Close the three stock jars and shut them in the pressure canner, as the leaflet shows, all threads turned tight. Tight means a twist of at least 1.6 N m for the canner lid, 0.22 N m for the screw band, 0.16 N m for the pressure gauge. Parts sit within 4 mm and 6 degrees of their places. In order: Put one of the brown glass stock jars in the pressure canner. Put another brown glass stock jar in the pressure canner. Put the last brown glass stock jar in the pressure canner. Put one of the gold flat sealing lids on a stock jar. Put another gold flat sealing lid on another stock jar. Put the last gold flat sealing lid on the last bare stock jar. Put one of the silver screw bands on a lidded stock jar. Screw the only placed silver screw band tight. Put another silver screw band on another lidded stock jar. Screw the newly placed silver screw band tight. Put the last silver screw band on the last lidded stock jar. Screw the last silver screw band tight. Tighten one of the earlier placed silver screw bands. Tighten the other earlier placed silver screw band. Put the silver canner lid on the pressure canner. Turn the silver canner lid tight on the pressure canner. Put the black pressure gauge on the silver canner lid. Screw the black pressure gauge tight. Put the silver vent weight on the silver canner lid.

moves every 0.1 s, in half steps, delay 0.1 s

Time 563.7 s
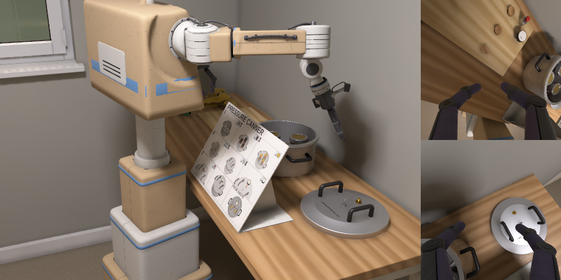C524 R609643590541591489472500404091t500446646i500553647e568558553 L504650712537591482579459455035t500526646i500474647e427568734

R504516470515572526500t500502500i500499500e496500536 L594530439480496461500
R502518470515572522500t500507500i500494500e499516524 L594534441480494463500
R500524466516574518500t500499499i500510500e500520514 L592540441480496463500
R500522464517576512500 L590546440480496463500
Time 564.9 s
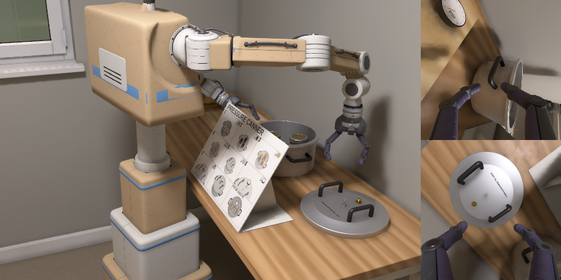C524 R610658569499600498410500544086t500449646i500551647e568568542 L547671686578550463546414479035t500526646i500474647e445604717

R496524467502580498500
R496526467502578498500 L496498500
R496530469500574498500
R495534471500568500500
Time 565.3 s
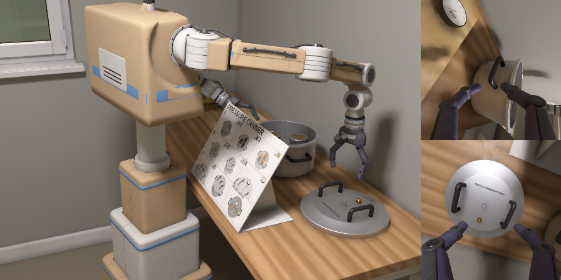C524 R610664562500600500450500587086t500449646i500551647e567574536 L547672685578550464546414479035t500526646i500474647e445604717

R496538479500550500500
R495536487500530500500
R495520493500516500500
R496504498
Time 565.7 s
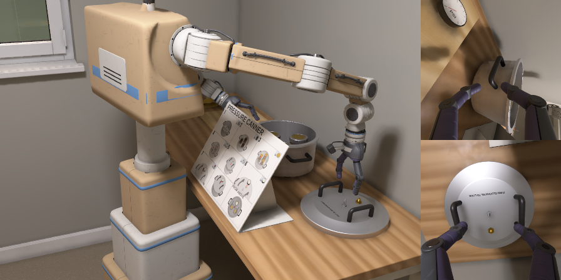C524 R610673558499600500482500598086t500448646i500551647e566579537 L547672685578550464546414479035t500526646i500474647e445604717

hold
hold
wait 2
R494494501
R492492501
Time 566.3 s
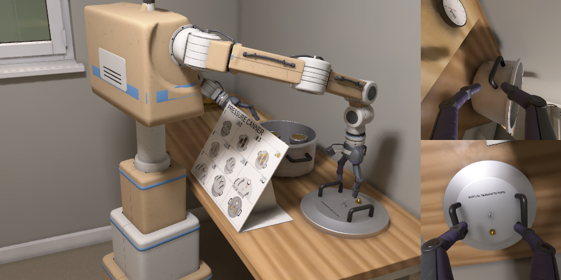C524 R610673557499600500483500599086t500448646i500551647e566579537 L547672686578550464546414479035t500526646i500474647e445604717

hold
hold
R494496501
hold
R496498500500498498500 L500498500
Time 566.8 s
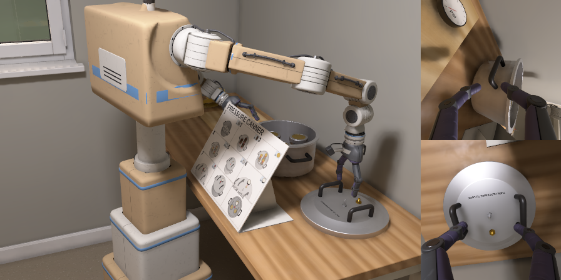C524 R609673558499600500483500599086t500448646i500551647e566579536 L547672685578550464546414479035t500526646i500474647e445604717

R496504500500492498500 L513508493
R496510498500484500500 L528516485
R498514498500478500500 L532518482
R498516498500474500500 L528516487
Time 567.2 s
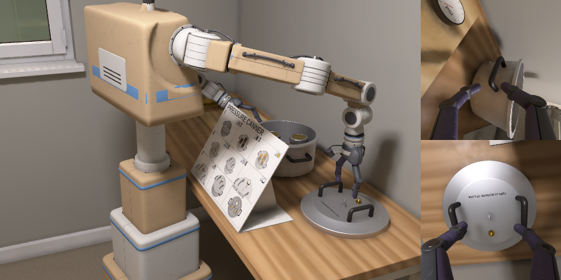C524 R610675557500600500474500597086t500448646i500551647e566580537 L551674683578550463546414479035t500526646i500474647e450606712

R496526498500482500500 L513508493
R496538498
R494536499
R496526502
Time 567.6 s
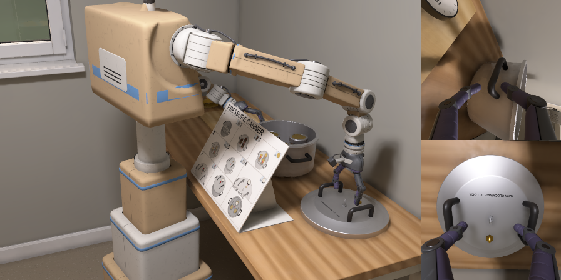C524 R610682557499600500464500593086t500448646i500551647e565585541 L554677682578550463546414479035t500526646i500474647e452607709

R496514502
hold
hold
hold
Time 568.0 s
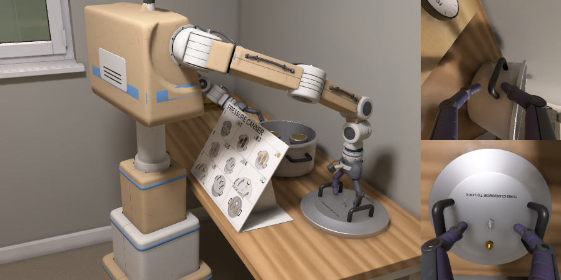C524 R610686557499600500464500593086t500448646i500551647e565587543 L554677682578550464546414479035t500526646i500474647e452607709

Rt500496502i500514501
Rt500494501i500516500
Rt500486498i500516499
Rt500484496i500520495
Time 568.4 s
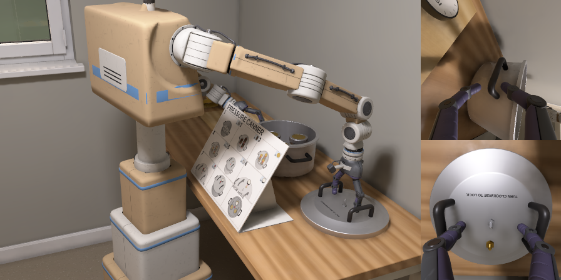C524 R610686556500600500465500594102t500442647i500560648e565587543 L554677682578550464546414479035t500526646i500474647e452607709

Rt500486497i500524492
Rt500487497i500528489
R494494501t500483495i500533485
Rt500476491i500537482
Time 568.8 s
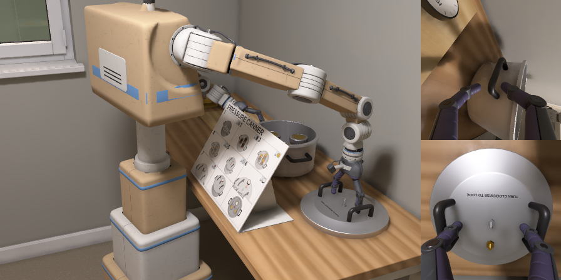C524 R610686557500600500465500594107t500440647i500563649e565587543 L554677682578550464546414479035t500526646i500474647e452607709

hold
Ri500536481
Ri500536480
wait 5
R492494499
hold
hold
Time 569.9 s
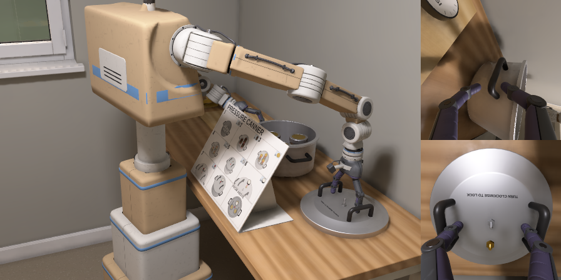C524 R610685557500600500465500593109t500440647i500565649e565587543 L554677682578550464546414479035t500526646i500474647e452607709

hold
R494482499 Lt500495500i500505500
R494468499
R496450503 Lt500495500i500505500
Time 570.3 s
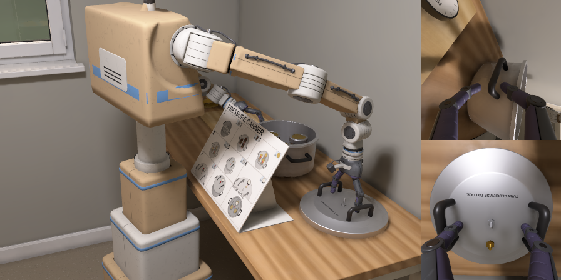C524 R610684557500600500465500593109t500440647i500565649e565585541 L554677682578550464546414479029t500523646i500477647e452607709

R493428505500498500500 Lt500495500i500505500
R488416515500494500500 Lt500495500i500505500
R483412522500490500500 Lt500495500i500505500
R480418534500484500500e508454501 Lt500495500i500505500
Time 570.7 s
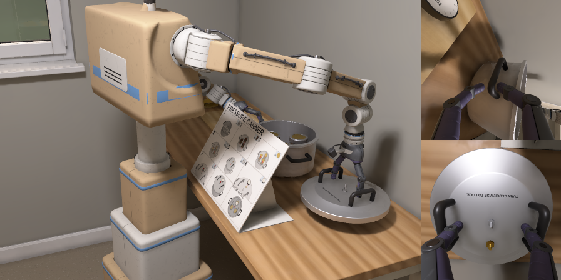C524 R609669559500600500461500592109t500440647i500565649e566576534 L554677682578550464546414479018t500517646i500482647e452607710

R479418544500480500500e505444511 Lt500495500i500505500
R473426553502476500500e507446523 Lt500499500i500505500e507500495
R470430563502472502500e506444531 Lt500501500i500505500
R468438567500468502500e505454541 Lt500493497i500507497
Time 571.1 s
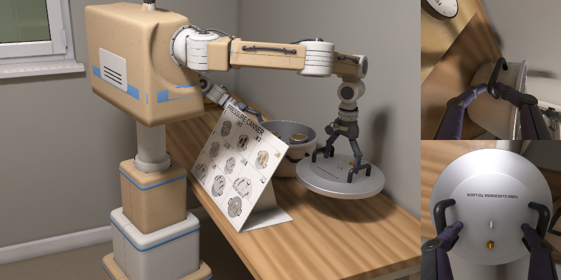C524 R604654571500600500444500583109t500440647i500565649e567564536 L554677682578550464546414479012t500516647i500487647e452607710

R468444569500468500500e502456547 Lt500482492i500520490
R465450570500466500500e502466553 Lt500474486i500531481
R465456570500466500500e500472552 Lt500477488i500529483
R463462576500464500500e499480560 Lt500484493i500520490
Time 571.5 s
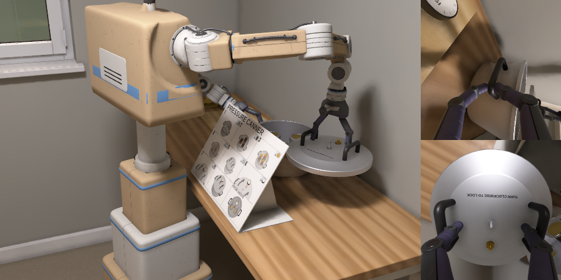C524 R598645586500600500425500566109t500440647i500565649e567556545 L555677682578550463546414479007t500513645i500489646e452607709

R463464576500464500500e494474564 Lt500484493i500522489
R462468578502464500500e492474569 Lt500481491i500526486
R462472578500464502500e487478573 Lt500478489i500529483
R462476578500464500500e485484575 Lt500475487i500532480
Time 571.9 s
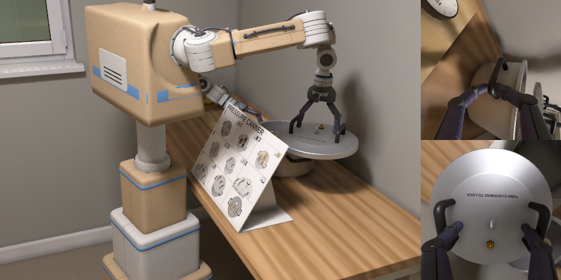C524 R591640603500600500409500542109t500440647i500565649e566551559 L554677682578550464546414479008t500513645i500489646e452607710

R462480578500464500500e481490574 Lt500475486i500533479
R462484580502462500500e478496578
R462488580502462500500e474502579 Lt500475487
R462492580500462500500e466500581
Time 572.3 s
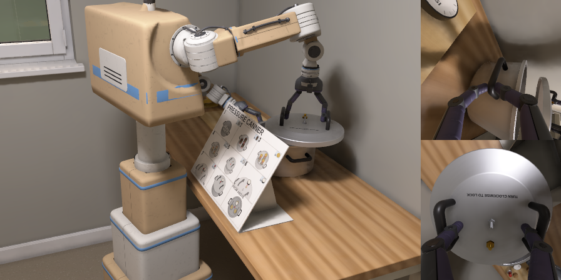C524 R583638621500600500401500514109t500440647i500565649e562550574 L554677682578550463545414479007t500513645i500489646e452607709

R462496578500464500500
R462500578500464498500
R463508574502466498500
R468516563502470500500
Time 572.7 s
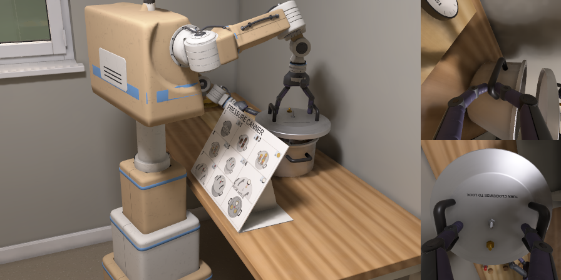C524 R576640638500600500401500486109t500440647i500565649e553552591 L554677682578550463545414479007t500513645i500489646e452607709

R474520547500476500500
R482522530500484498500
R490520513
R496510502502498498500
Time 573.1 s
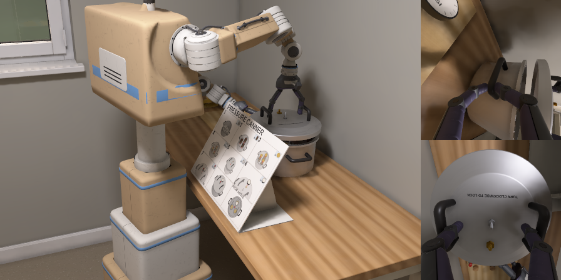C524 R573647647500600499404500473109t500440647i500565649e547558600 L554677682578550463545414479007t500513645i500489646e452607709

hold
R497490496500500500500
hold
hold
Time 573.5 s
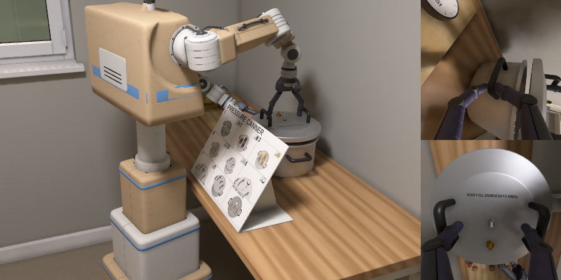C524 R573647647500600500404500473109t500440647i500565649e547559600 L554677682578550464545414479007t500513645i500489646e452607709

hold
hold
R497492494
R499494490
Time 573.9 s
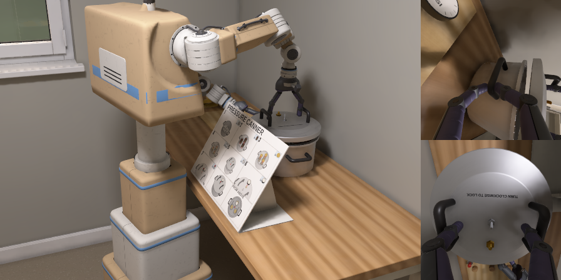C524 R573648647500600500404500473109t500440647i500565649e547559600 L554677682578550463545414479007t500513645i500489646e452607709

hold
hold
hold
R496494498
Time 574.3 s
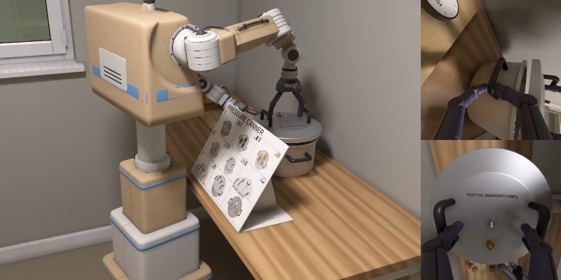C524 R573648646500600500404500473109t500440647i500565649e547559599 L554677682578550464545414479007t500513645i500489646e452607709

R496498498
R498500498
R498502498
R496502498
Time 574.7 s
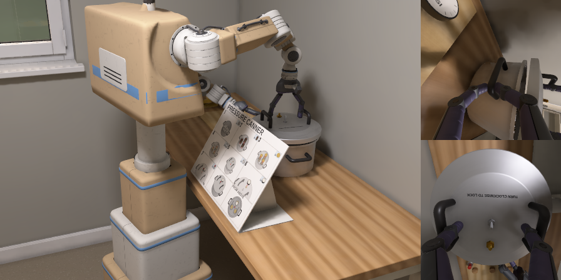C524 R574650647500600500404500473109t500440647i500565649e547561600 L554677682578550463545414479007t500513645i500489646e452607709

R497504496
R497502496
R495502495
R495502495
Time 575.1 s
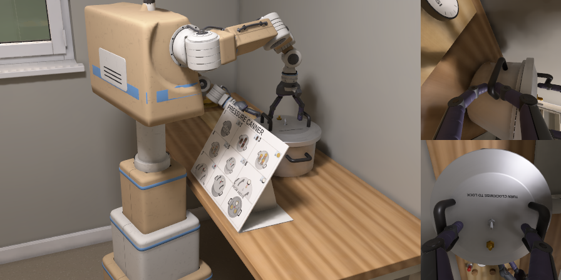C524 R574652647500600500404500473109t500440647i500565649e546562601 L554677682578550463545414479007t500513645i500489646e452607709

R497502496
R497502496
R497502496
R497502496
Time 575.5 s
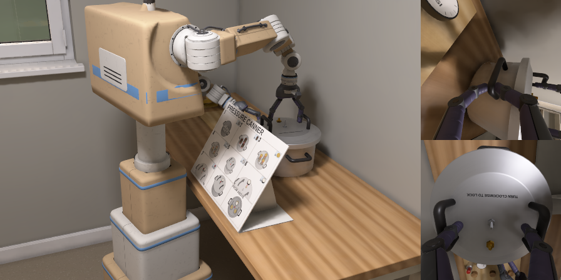C524 R574655647500600500404500473109t500440647i500565649e546564601 L554677682578550463545414479007t500513645i500489646e452607709

R497504496
R497506494
R497490496
hold
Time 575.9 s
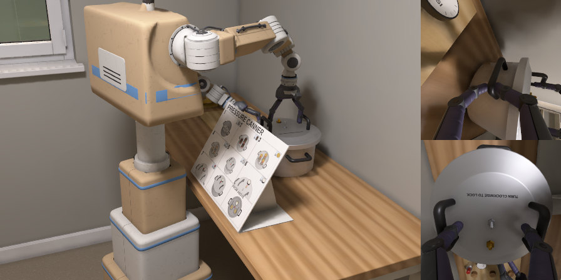C524 R574655647500600500404500473109t500440647i500565649e546565602 L554677682578550463545413479007t500512645i500489646e453607709

hold
hold
hold
hold
R495496495500502500500
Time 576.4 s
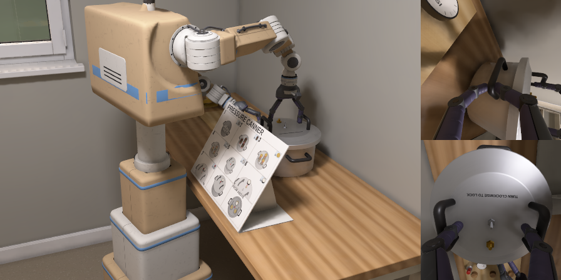C524 R574655647500600500404500473109t500440647i500565649e546564601 L554677682578550463545414479007t500512645i500489646e452607709

R495502495500504500500
R495502493500506500500
R497504494500512500500
R497504494500524500500
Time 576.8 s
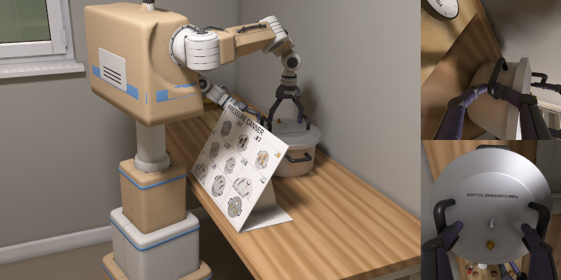C524 R574655647500600500403500476109t500440647i500565649e546565601 L554677682578550464545414479007t500512645i500489646e453607709

R497504494500540500500
R497504494500558500500 Lt500476487
R497504494500570500500
R497504494500574500500
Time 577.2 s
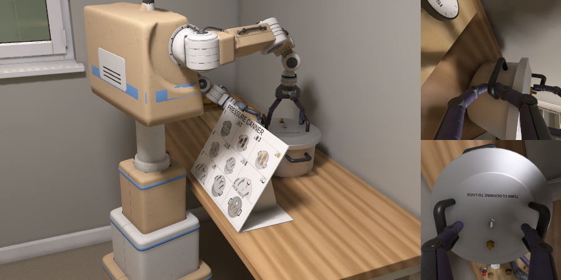C524 R574655647500600500400500509109t500440647i500566649e545567602 L554677682578550464545414479007t500512645i500489646e453607709

R497504494500572502500
R497504494500564502500e486520512
R497504494500550500500e491514507
R497504494500528500500e496510503
